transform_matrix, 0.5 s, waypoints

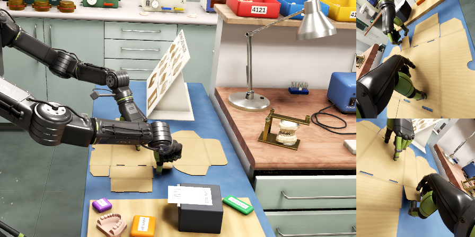R 619 -152 25, 5 12 -99, 36 92 13, 18, tips 17 23 106, 17 69 107, 6 43 74, -10 40 66, -21 39 60. L 525 29 16, 6 2 -100, -49 87 -1, 56, tips 15 3 125, 14 -92 126, 6 -44 73, -10 -41 65, -21 -39 59. Base. Camera 457 -1359 778, 15 89 -43, 99 -13 8
right matrix: -0.930 0.363 0.055 0.619 0.367 0.922 0.120 -0.152 -0.007 0.131 -0.991 0.025; gripper: 0.018; thumb: 0.017 0.023 0.106; index: 0.017 0.069 0.107; middle: 0.006 0.043 0.074; ring: -0.010 0.040 0.066; little: -0.021 0.039 0.060
left matrix: -0.867 -0.494 0.055 0.525 -0.494 0.869 0.022 0.029 -0.059 -0.008 -0.998 0.016; gripper: 0.056; thumb: 0.015 0.003 0.125; index: 0.014 -0.092 0.126; middle: 0.006 -0.044 0.073; ring: -0.010 -0.041 0.065; little: -0.021 -0.039 0.059
base: 0.000 0.000 0.000

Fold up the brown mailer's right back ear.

right matrix: -0.924 0.365 0.112 0.621 0.376 0.921 0.100 -0.122 -0.067 0.135 -0.989 0.048; gripper: 0.014; thumb: 0.019 0.027 0.105; middle: 0.007 0.044 0.075
left matrix: -0.868 -0.496 0.024 0.522 -0.494 0.867 0.062 0.033 -0.052 0.041 -0.998 -0.004; thumb: 0.015 0.002 0.124; index: 0.015 -0.095 0.125; ring: -0.010 -0.041 0.064; little: -0.021 -0.040 0.059
